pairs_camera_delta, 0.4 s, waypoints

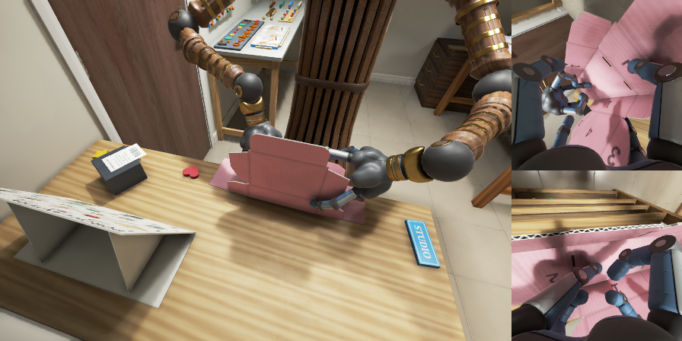R 45 18 779, 23 90 37, 45 23 -86, 13, tips 0 2 178, 35 0 132, 0 34 132, -34 0 132. L 202 23 682, -62 15 77, 65 64 40, 155, tips 0 88 179, 88 0 179, 0 -87 179, -88 0 179. Base. Camera 1396, 0 -69 -73

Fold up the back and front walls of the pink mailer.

R: position x=+0 y=+4 z=+7 rotation rx=+0.7 ry=-0.2 rz=+0.2 grip=+24 thumb thumb_x=+0 thumb_y=-24 thumb_z=+10 index index_x=+0 index_y=+0 index_z=+0 middle middle_x=-1 middle_y=+0 middle_z=+0 ring ring_x=+0 ring_y=+0 ring_z=+0 | L: position x=+1 y=+3 z=+0 rotation rx=+0.9 ry=+0.1 rz=+0.9 grip=+1 thumb thumb_x=+0 thumb_y=+0 thumb_z=+0 index index_x=+0 index_y=+0 index_z=+0 middle middle_x=+0 middle_y=+0 middle_z=+0 ring ring_x=+3 ring_y=-1 ring_z=+0
